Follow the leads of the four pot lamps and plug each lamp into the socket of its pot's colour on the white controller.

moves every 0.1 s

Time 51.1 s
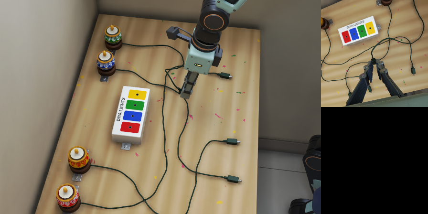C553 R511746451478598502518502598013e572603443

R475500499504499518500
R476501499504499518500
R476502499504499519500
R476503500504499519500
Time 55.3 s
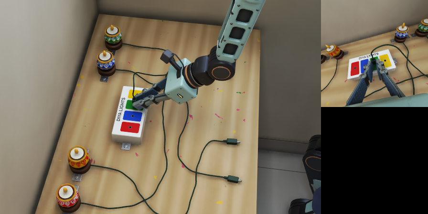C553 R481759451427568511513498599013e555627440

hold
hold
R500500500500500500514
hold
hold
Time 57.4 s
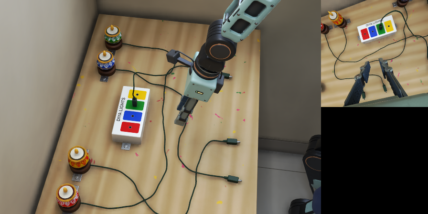C553 R510745430477597503516501599034e571602422

R518497480497501481500
R519498480496501481504
R519499481496501482500
R519500481497501482500
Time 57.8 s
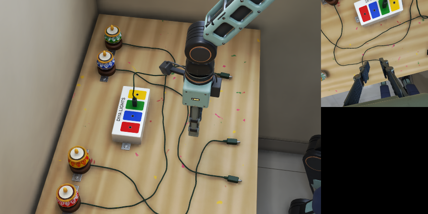C553 R518744422504600498518501598038e569605419

R519501480497500481500
R518501480496501482504
R518502480496501482500
R518504480496501482500
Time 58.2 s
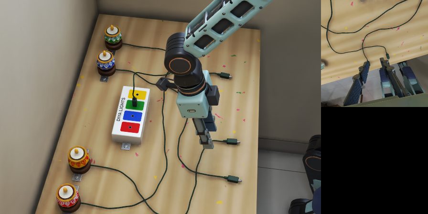C553 R526744413530595493520500598042e563612417

R517506480496501481500
R516508481496501482500
R516510482496501482500
R515513483497501482503
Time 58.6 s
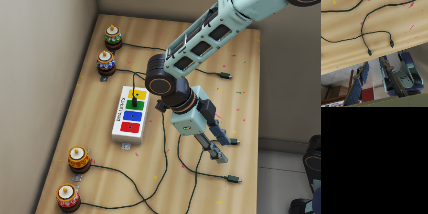C553 R533747405555583488522500598042e554626416

R514520484497501485500
R512527485498501489500
R508526490498500494500
R504520495499500498500
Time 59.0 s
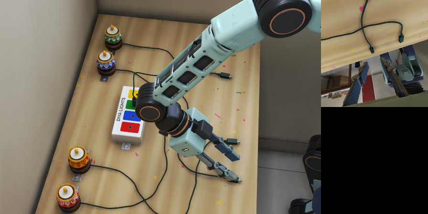C553 R538757399569571485522499598045e548643415

R501511499
hold
hold
R500500500
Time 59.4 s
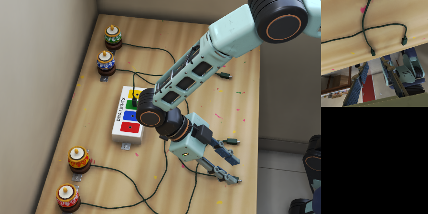C553 R538760399569571485522499597045e548645415

R500500500500500500496
R501502500
R501505501500500500492
R502509501
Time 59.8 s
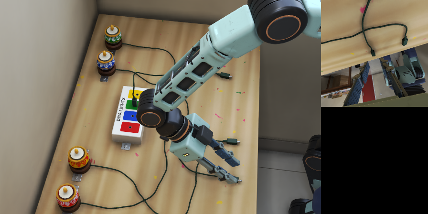C553 R538761399569571485522499597035e548645415

R502513501500500501492
R502515501
R502515501
R501512500
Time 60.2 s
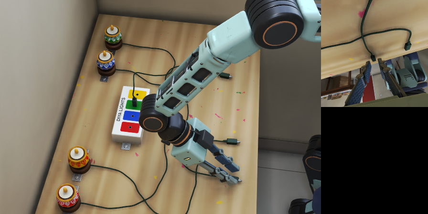C553 R539767399568572485522499598027e547649415

R500508500
R500504500
hold
R500500500499500500473
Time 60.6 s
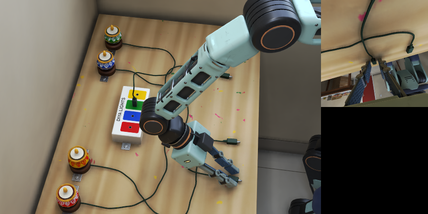C553 R539769399568572485522499598027e546651415

hold
R500500500500500500500
hold
hold
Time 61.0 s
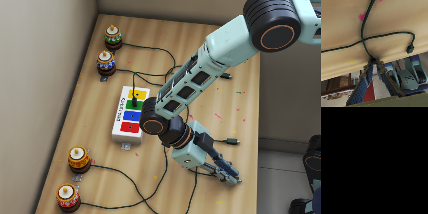C553 R539769399568572485522500598013e546651415

hold
hold
hold
R499493501
R498486502500500501500
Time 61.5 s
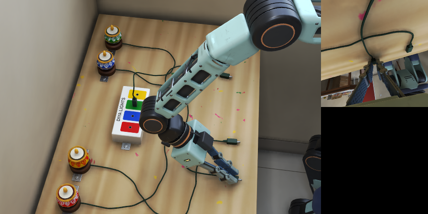C553 R539768399568572485522500598013e547650415

R495478505501500504500
R493474508502499508500
R489475511502499512500
R487480512503499515500
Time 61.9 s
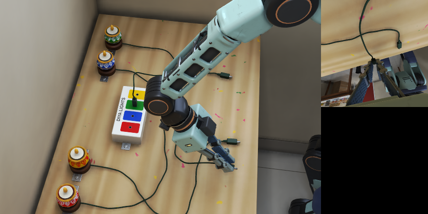C553 R535757403557581487521501598013e550636416

R485484514504499517500e518459496
R485486515504499517500e519462496
R484488515503499517500e518467499
R482490516503499517500
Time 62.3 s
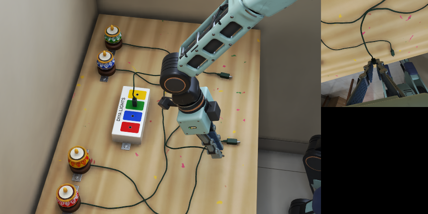C553 R528752410534594492520501598013e558619415

R482492517504499517500
R481493517504499518500
R481494517504499518500
R480494517504499517500
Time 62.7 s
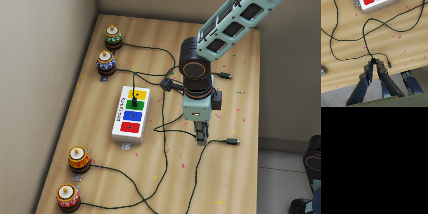C553 R520749417509600497518501598013e565609416

R480495516503499517500
R480496516503499517500
R481498517504500518500
R479498517504500518500
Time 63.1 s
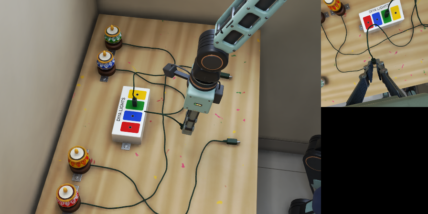C553 R512747424483598502517501599013e569604417

R479499516503499517500
R479500516503499517500
R479501516504499518500
R478501515504499518500
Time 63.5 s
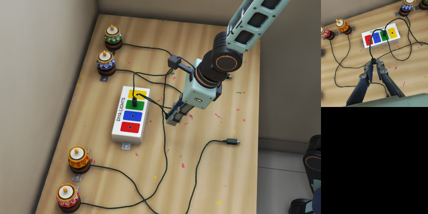C553 R502747431458590507515500599013e569604421

R478502515503499518500
R478504515503499517500
R476504513503499518500
R474506513503500517500
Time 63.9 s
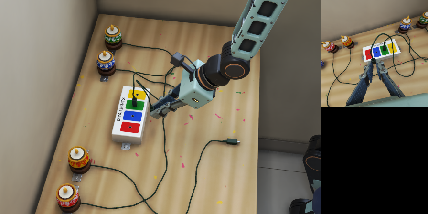C553 R492749437436576509513499599013e564610427

R472510514502500512500
R470513512502500507500
R475511508501500503500
R484508505
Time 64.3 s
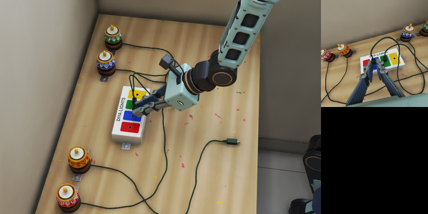C553 R481753441429570511513498599013e557620429

R493504502
hold
hold
R500499500
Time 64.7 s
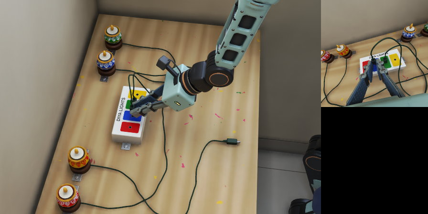C553 R480754441429570511513498599013e556622430

hold
R500501501
R500502501
R500503500
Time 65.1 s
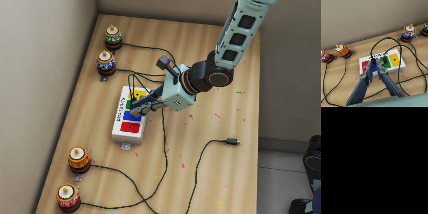C553 R480754441429570511513498599013e556622430

R499504500499499501500
hold
R500503500
R501504500
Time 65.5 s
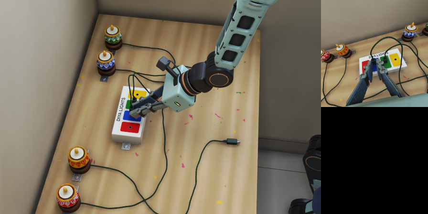C553 R480756441429569509513499599013e555623431

R501506500
R501507501500500499500
R501509500
R502512500500501498500
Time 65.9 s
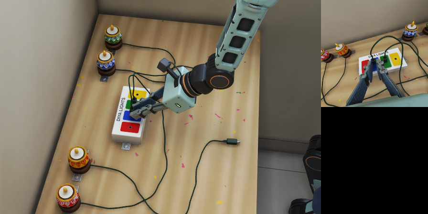C553 R480757441428569510513499599013e554625431

R502516500
R502516500500500497500
R503519500500499496500
R503517500
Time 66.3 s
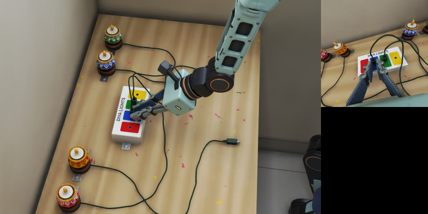C553 R480759441428568510513499599013e553627431

hold
hold
R502511500
R501507500
R501502500499500497500
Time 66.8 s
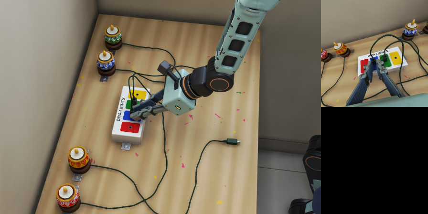C553 R480759441428569510513499599013e554627431

R500498500500500499500
R500497500
hold
hold
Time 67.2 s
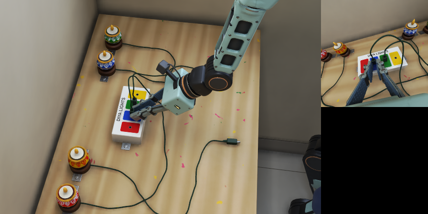C553 R480759441429570510513499599013e554626431

R500500500
hold
hold
hold
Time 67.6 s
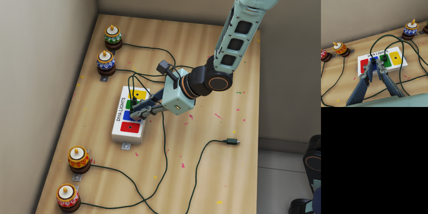C553 R480759441429570510513499599013e554626431

R501499500500500500514
hold
hold
R500501500
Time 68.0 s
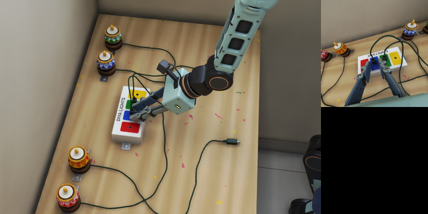C553 R480758441429569510513499599027e554626431

R502499500
R507493499
R514486497500500499500
R523481495499500496500
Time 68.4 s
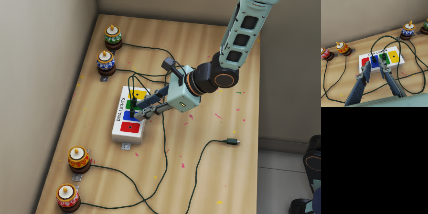C553 R484754441430570510513499599027e556622431

R528481494499500492500
R527485494499500487500
R523490494498499483500
R522491494498499480500
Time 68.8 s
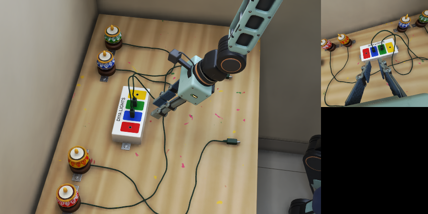C553 R496748438445583508512498599027e564610429

R522491495498500480503
R522492494498500480500
R521494494498499481503
R522495494498499481500
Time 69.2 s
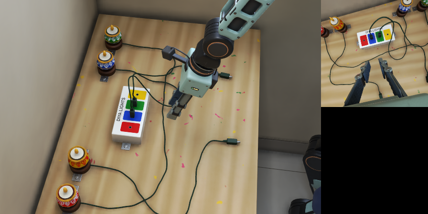C553 R505745436471596505511498599032e569603426

R522495494498500481503
R522495493498500481500
R523497494498500480500
R523499494497499480500
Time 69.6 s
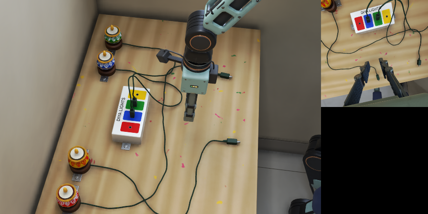C553 R515743433499600502510498599035e569604424

R523499494497499481504
R523500494498500481500
R523502494498500481500
R523504494498500481503
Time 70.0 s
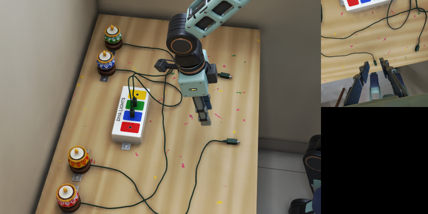C553 R525744431527596499509498600040e564610424

R522506494498499481505
R521508494498499481500
R520511494498500481500
R518513495498500481500
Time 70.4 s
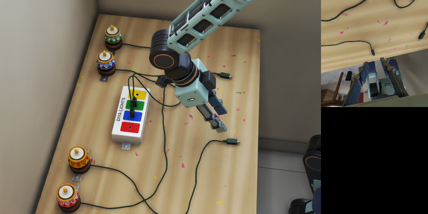C553 R534748428553585497508498600044e556621425

R516517495498500482500
R513523496498500484500
R510525497498500489500
R506522499499500495500
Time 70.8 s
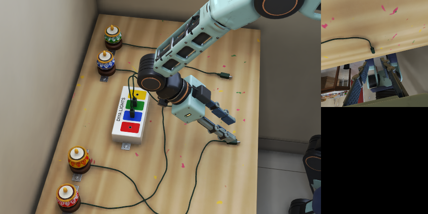C553 R539757427570572495508499600044e548640425

R503516499
R501508500
hold
R499500500
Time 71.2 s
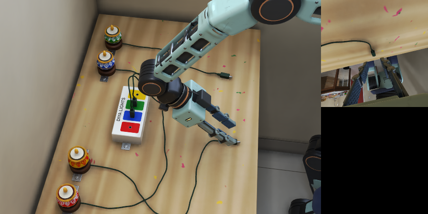C553 R539760427569572495508499600044e547643426

hold
R500501500500500500497
R502503500
R503506501500499499491
R503511501
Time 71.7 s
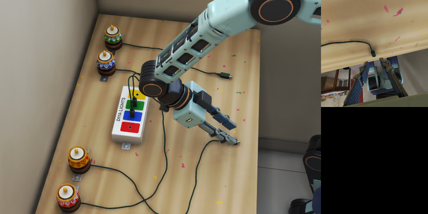C553 R540761427570571495507499600035e547645426

R503514501499499500492
R503515501499500500500
R502514501
R500511500
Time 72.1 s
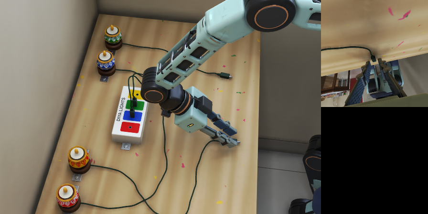C553 R541768428570571495507500600027e546650426

R499506500
R500503500
hold
R500500500500500500473
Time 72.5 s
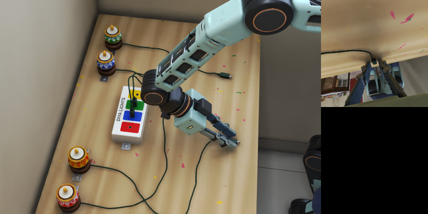C553 R541769428570571495507500600027e546651426

hold
hold
hold
hold
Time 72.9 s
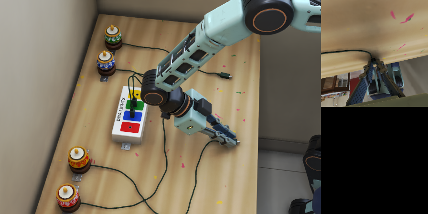C553 R541769428570571495507500600013e546651426

hold
hold
hold
R500493501
R499484502500500501500
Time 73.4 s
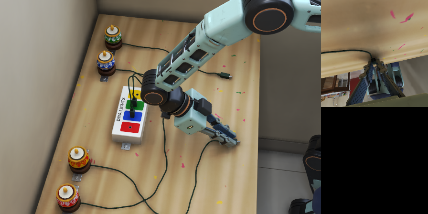C553 R541768428570571495507500600013e546650426

R495477504501500505500
R491474506502500510500
R488475508502500515500
R486479510502500517500
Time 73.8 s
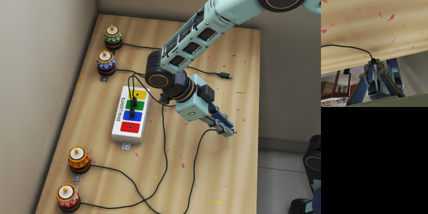C553 R537758430559580497507499600013e550634426

R484483511502501518500
R483486512502501519500
R482488513502500519500
R481489513502500519500
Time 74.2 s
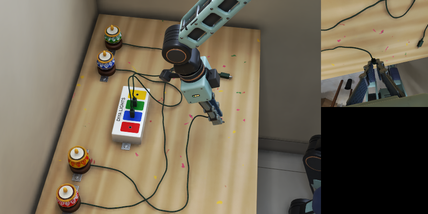C553 R530752435535594498508499600013e559617428

R480490513503501518500
R479492513503501518500
R478493513502500519500
R478495514502500519500
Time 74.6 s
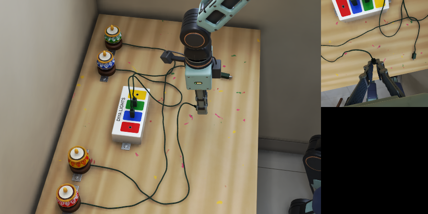C553 R521748441508600502509498600013e566607429

R478496514502501519500
R478497513502501519500
R478497513502501519500
R477498513502500519500
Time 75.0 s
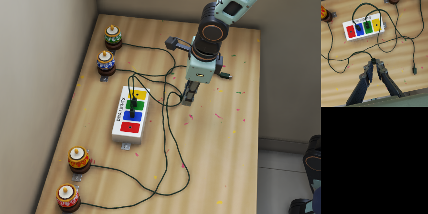C553 R512746446480598505511498599013e570603434

R476500513502500519500
R477502513502501519500
R477503512502501519500
R477503511502501519500
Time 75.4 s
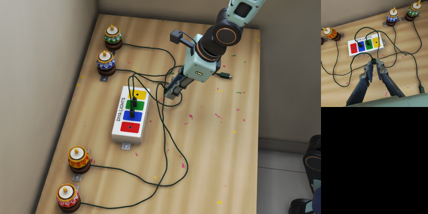C553 R502747452453588508512498599013e570605442

R476504511502500519500
R475505511502500519500
R471509511502500515500
R468512510501501510500
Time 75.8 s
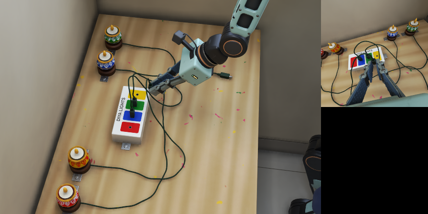C553 R491749456432573510513498599013e564615451

R474512507500501505500
R482509504500500502500
R491505502
hold
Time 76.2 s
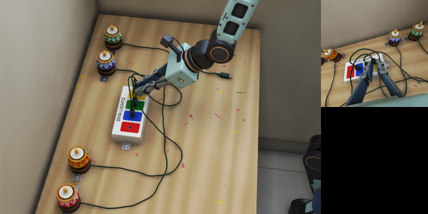C553 R482754458429570510513499599013e560622452

hold
hold
hold
R501500502
R501501504
